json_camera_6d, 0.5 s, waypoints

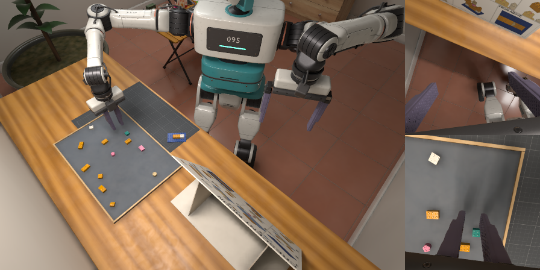R -363 -45 1057, 1 60 80, 73 -55 41, 27. L 247 -41 740, 0 60 80, -97 -19 14, 128. Base. Camera 1665, 0 -60 -80
{"right": {"position": [-0.363, -0.045, 1.057], "rotation": [-0.685, -0.577, 0.445, 0.728, -0.550, 0.409], "gripper": 0.027}, "left": {"position": [0.247, -0.041, 0.740], "rotation": [-0.240, 0.775, -0.585, -0.971, -0.191, 0.145], "gripper": 0.128}, "base": [0.000, 0.000, 0.000]}

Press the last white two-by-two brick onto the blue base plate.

{"right": {"position": [-0.474, -0.054, 1.070], "rotation": [-0.394, -0.732, 0.556, 0.919, -0.317, 0.234], "gripper": 0.027}, "left": {"position": [0.247, -0.041, 0.741], "rotation": [-0.240, 0.775, -0.585, -0.971, -0.191, 0.145], "gripper": 0.128}, "base": [0.000, 0.000, 0.000]}
